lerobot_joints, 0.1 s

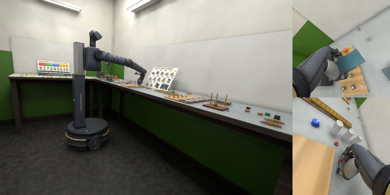R joints 74 55 -90 73 120 -56 -68, 578 -302 816, 0 0 -100, 32 95 0, 5, tips 18 32 106, 18 60 108, 6 44 69, -10 40 61, -21 40 55. L joints 65 90 -51 125 73 -75 45, 454 395 1027, 0 0 -100, -99 -15 0, 53, tips 15 -11 124, 23 -79 126, 6 -79 125, -10 -42 56, -22 -42 51. Torso joints 651. Base. Camera -576 -1758 1025, 65 73 -19, 75 -65 8
{"right_j1.pos": 74.1, "right_j2.pos": 54.8, "right_j3.pos": -90.1, "right_j4.pos": 72.8, "right_j5.pos": 120.3, "right_j6.pos": -55.7, "right_j7.pos": -67.9, "right_grip.pos": 5, "right_thumb_x.pos": 17.6, "right_thumb_y.pos": 31.9, "right_thumb_z.pos": 106.4, "right_index_x.pos": 18.2, "right_index_y.pos": 59.8, "right_index_z.pos": 108.0, "right_middle_x.pos": 6.3, "right_middle_y.pos": 43.7, "right_middle_z.pos": 69.2, "right_ring_x.pos": -9.6, "right_ring_y.pos": 40.1, "right_ring_z.pos": 61.3, "right_little_x.pos": -20.7, "right_little_y.pos": 39.8, "right_little_z.pos": 55.0, "left_j1.pos": 65.1, "left_j2.pos": 89.9, "left_j3.pos": -50.8, "left_j4.pos": 124.6, "left_j5.pos": 72.6, "left_j6.pos": -74.7, "left_j7.pos": 44.8, "left_grip.pos": 55, "left_thumb_x.pos": 14.8, "left_thumb_y.pos": -11.5, "left_thumb_z.pos": 124.1, "left_index_x.pos": 23.4, "left_index_y.pos": -79.2, "left_index_z.pos": 125.6, "left_middle_x.pos": 6.4, "left_middle_y.pos": -79.2, "left_middle_z.pos": 125.2, "left_ring_x.pos": -10.4, "left_ring_y.pos": -42.3, "left_ring_z.pos": 56.0, "left_little_x.pos": -21.9, "left_little_y.pos": -41.7, "left_little_z.pos": 50.7, "t1.pos": 650.9, "forward.pos": 0.0, "left.pos": 0.0, "turn_left.pos": 0.0}

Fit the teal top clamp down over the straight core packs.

{"right_j1.pos": 74.1, "right_j2.pos": 54.8, "right_j3.pos": -90.0, "right_j4.pos": 72.8, "right_j5.pos": 120.2, "right_j6.pos": -55.7, "right_j7.pos": -67.9, "right_grip.pos": 0, "right_thumb_x.pos": 17.6, "right_thumb_y.pos": 34.7, "right_thumb_z.pos": 104.4, "right_index_x.pos": 19.0, "right_index_y.pos": 55.1, "right_index_z.pos": 106.0, "right_middle_x.pos": 6.3, "right_middle_y.pos": 43.7, "right_middle_z.pos": 66.2, "right_ring_x.pos": -9.6, "right_ring_y.pos": 40.1, "right_ring_z.pos": 58.3, "right_little_x.pos": -20.7, "right_little_y.pos": 39.8, "right_little_z.pos": 53.0, "left_j1.pos": 65.2, "left_j2.pos": 89.9, "left_j3.pos": -50.7, "left_j4.pos": 124.6, "left_j5.pos": 72.7, "left_j6.pos": -74.9, "left_j7.pos": 44.8, "left_grip.pos": 39, "left_thumb_x.pos": 15.7, "left_thumb_y.pos": -21.7, "left_thumb_z.pos": 123.5, "left_index_x.pos": 22.8, "left_index_y.pos": -73.7, "left_index_z.pos": 124.7, "left_middle_x.pos": 6.2, "left_middle_y.pos": -73.7, "left_middle_z.pos": 124.2, "left_ring_x.pos": -10.6, "left_ring_y.pos": -42.5, "left_ring_z.pos": 55.8, "left_little_x.pos": -21.3, "left_little_y.pos": -41.3, "left_little_z.pos": 51.5, "t1.pos": 651.0, "forward.pos": -0.2, "left.pos": 0.0, "turn_left.pos": 0.0}
